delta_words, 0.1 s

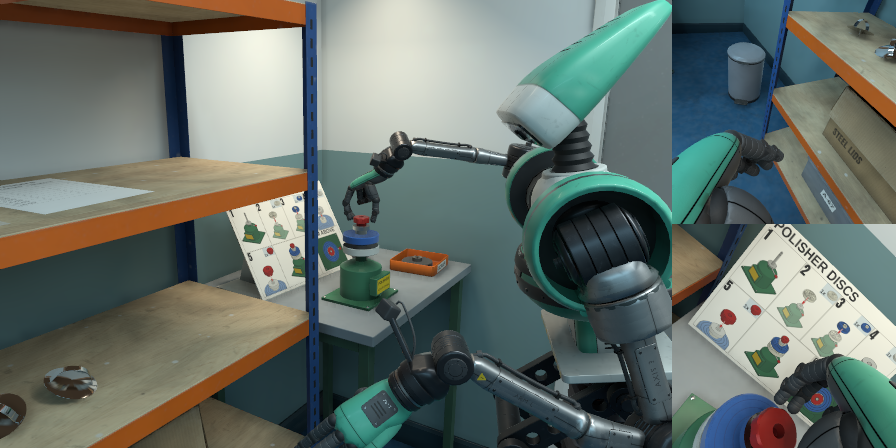R 70 341 1465, 0 100 0, -84 0 54, 52, tips 14 12 124, 24 79 125, 6 79 125, -10 41 60, -22 40 55. L -7 493 724, -41 71 58, 71 -16 69, 96, tips 15 12 123, 21 -106 124, 4 -106 125, -13 -107 122, -28 -104 102. Base. Camera 569, 0 24 97, 100 0 0

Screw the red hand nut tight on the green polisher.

R away 1 ccw 25 close 1t501500500i500500500m500501500r500500501l501498503 L right 0 B500500500
